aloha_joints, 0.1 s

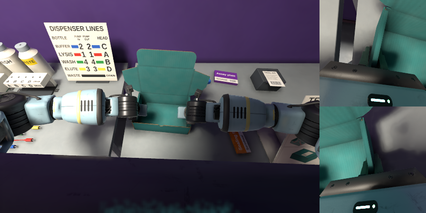R joints 84 31 -98 106 33 -76 90, 489 -122 27, 49 -5 -87, -6 -100 3, 10. L joints 84 32 -98 104 34 -71 82, 499 124 25, 48 0 -88, -5 -100 -3, 20. Torso joints 465. Base. Head 2 56. Camera 141 3 592, 57 2 -82, 4 -100 0
[1.462, 0.561, -1.703, 1.817, 0.596, -1.243, 1.431, 0.18, 1.463, 0.540, -1.718, 1.844, 0.573, -1.324, 1.570, 0.09, 0.465, 0.000, 0.000, 0.000, 0.036, 0.972]

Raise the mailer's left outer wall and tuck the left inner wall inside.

[1.440, 0.549, -1.716, 1.800, 0.514, -1.245, 1.476, 0.41, 1.457, 0.540, -1.734, 1.854, 0.521, -1.333, 1.586, 0.41, 0.463, 0.000, 0.000, 0.000, 0.036, 0.972]
